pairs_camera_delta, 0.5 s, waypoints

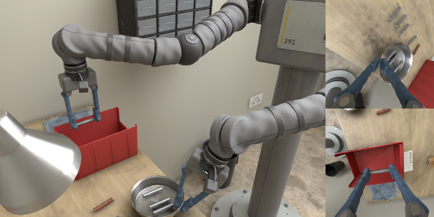R -245 35 877, 1 86 51, -82 30 -48, 60. L 51 256 747, -43 79 43, -85 -52 12, 4. Camera 641, -1 -86 -51

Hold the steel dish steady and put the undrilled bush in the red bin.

R: position x=-1 y=+59 z=+35 grip=-10 | L: position x=+0 y=+0 z=+0 rotation rx=+0.0 ry=-0.1 rz=+0.1 grip=-4
